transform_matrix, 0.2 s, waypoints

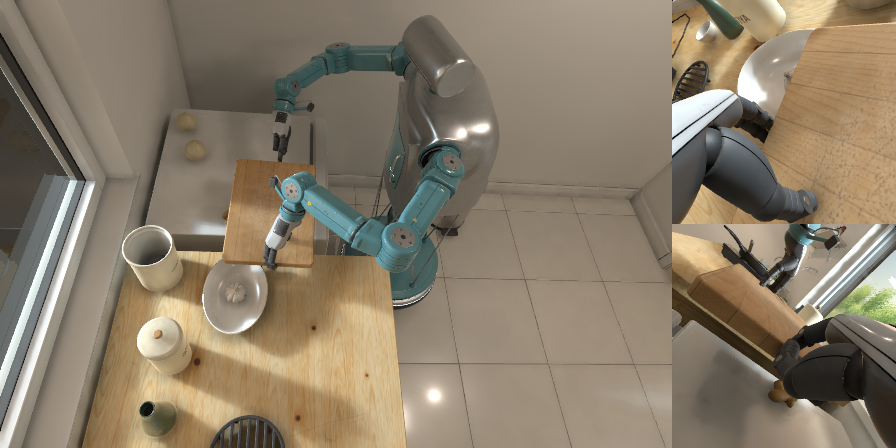R 531 28 960, 8 45 -89, 17 87 46, 0, tips 32 78 95, 26 91 125, 5 40 64. L 510 389 992, -12 -16 -98, -50 -84 20, 75, tips 16 -16 125, 16 -110 121, 1 -103 125. Camera 492 1008 2086, -11 -54 -84, -99 3 11
right matrix: -0.981 0.174 0.081 0.531 0.191 0.873 0.449 0.028 0.007 0.456 -0.890 0.960; gripper: 0.000; thumb: 0.032 0.078 0.095; index: 0.026 0.091 0.125; middle: 0.005 0.040 0.064
left matrix: 0.859 -0.497 -0.123 0.510 -0.512 -0.844 -0.163 0.389 -0.023 0.203 -0.979 0.992; gripper: 0.075; thumb: 0.016 -0.016 0.125; index: 0.016 -0.110 0.121; middle: 0.001 -0.103 0.125

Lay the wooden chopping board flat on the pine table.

right matrix: -0.980 0.179 0.089 0.520 0.199 0.863 0.464 0.087 0.006 0.473 -0.881 0.968; thumb: 0.033 0.078 0.095; index: 0.032 0.135 0.106; middle: 0.005 0.041 0.064
left matrix: 0.832 -0.543 -0.112 0.507 -0.555 -0.816 -0.164 0.422 -0.002 0.199 -0.980 0.995; gripper: 0.068; thumb: 0.016 -0.008 0.125; index: 0.021 -0.090 0.126; middle: 0.004 -0.091 0.125
